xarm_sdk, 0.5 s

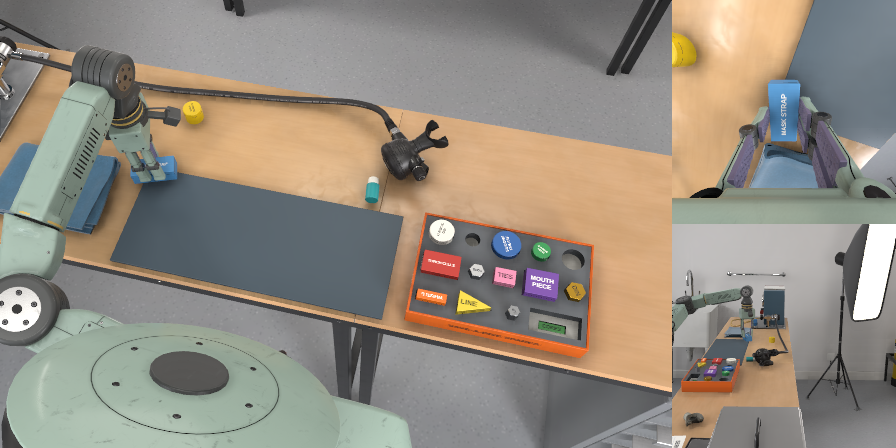R 625 345 45, 0 0 -100, -94 -33 0, 35. Camera 88 -147 1000, 45 12 -89, 22 -98 -2
arm.set_servo_cartesian([625.4, 344.6, 44.6, -179.7, 0.0, -70.6])
arm.set_gripper_position(251)

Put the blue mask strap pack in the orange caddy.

arm.set_servo_cartesian([625.4, 344.6, 52.6, -179.7, 0.0, -70.5])
arm.set_gripper_position(180)
